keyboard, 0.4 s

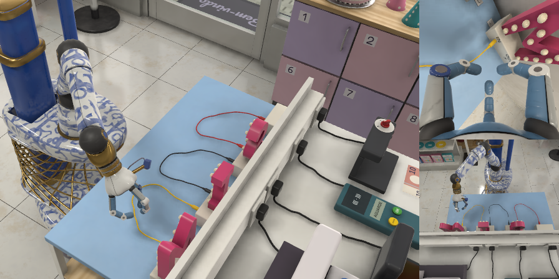R -115 1094 737, 49 80 -34, -16 -30 -94, 31, tips 0 -23 132, 20 12 132, -20 12 133. Base. Camera 1225, 6 72 69, 100 -8 0

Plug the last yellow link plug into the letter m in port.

> a5 r6 w3 x1
